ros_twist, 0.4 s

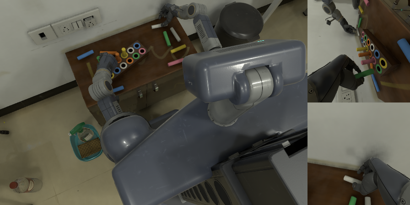R 656 -198 440, 8 50 -86, 98 -17 0, 17, tips 15 24 124, 15 69 125, 6 44 74, -10 40 66, -22 39 59. L 516 172 511, 72 28 -63, -38 92 -1, 5, tips 16 -33 124, 16 -61 125, 6 -45 63, -10 -43 57, -22 -41 51. Base. Camera -32 219 1479, 28 -17 -95, -43 -90 4

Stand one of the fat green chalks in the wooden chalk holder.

right_twist: {linear: {x: 0.000, y: 0.000, z: 0.000}, angular: {x: 0.00, y: 0.00, z: 0.00}}
right_gripper: {position: 0.018}
right_thumb: {thumb_x: 0.000, thumb_y: 0.000, thumb_z: 0.000}
right_index: {index_x: 0.000, index_y: 0.000, index_z: 0.000}
right_middle: {middle_x: 0.000, middle_y: 0.000, middle_z: 0.000}
right_ring: {ring_x: 0.000, ring_y: 0.000, ring_z: 0.000}
right_little: {little_x: 0.000, little_y: 0.000, little_z: 0.000}
left_twist: {linear: {x: -0.010, y: -0.011, z: -0.032}, angular: {x: 0.10, y: -0.29, z: -0.55}}
left_gripper: {position: 0.000}
left_thumb: {thumb_x: 0.000, thumb_y: 0.000, thumb_z: 0.000}
left_index: {index_x: 0.000, index_y: 0.000, index_z: 0.000}
left_middle: {middle_x: 0.000, middle_y: 0.000, middle_z: 0.000}
left_ring: {ring_x: 0.000, ring_y: 0.000, ring_z: 0.000}
left_little: {little_x: 0.000, little_y: 0.000, little_z: 0.000}
cmd_vel: {linear: {x: 0.000, y: 0.000}, angular: {z: 0.000}}
